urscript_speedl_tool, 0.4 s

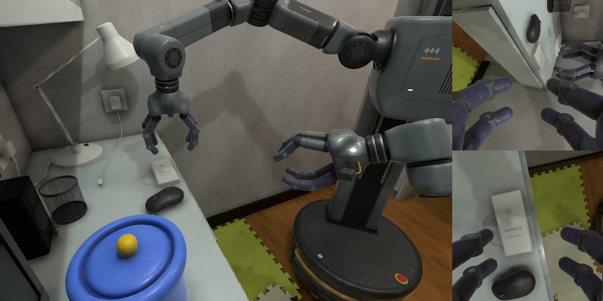R -160 331 633, -5 99 15, 96 1 27, 85, tips 22 -53 176, 22 52 176, -22 52 176, -22 -52 176. L 158 310 489, -80 46 39, -42 -89 17, 42, tips 22 33 176, 22 -29 176, -22 -29 176, -22 28 176. Camera 1218, 1 49 87, 100 -2 0

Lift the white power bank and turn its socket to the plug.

speedl(in_tool([0.028, -0.062, 0.101, 0.03, 0.08, -0.32]), a=5) # right
rq_move(110) # right
set_thumb([0.000, 0.000, 0.000]) # right
set_index([0.000, 0.000, 0.000]) # right
set_middle([0.000, 0.000, 0.000]) # right
set_ring([0.000, 0.000, 0.000]) # right
speedl(in_tool([-0.044, 0.032, 0.211, -0.56, -0.04, 0.03]), a=5) # left
rq_move(209) # left
set_thumb([0.000, -0.013, 0.001]) # left
set_index([0.000, -0.001, 0.003]) # left
set_middle([0.000, -0.001, 0.003]) # left
set_ring([0.000, 0.007, 0.002]) # left
